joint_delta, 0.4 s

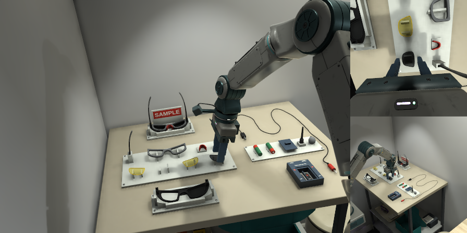R joints 8 41 25 95 -6 45 -75, 597 137 43, 0 21 -98, 100 0 0, 47. Torso joints 511. Camera -210 304 621, 88 -5 -46, -11 -99 -11

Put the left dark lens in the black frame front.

R497507497504498489503500
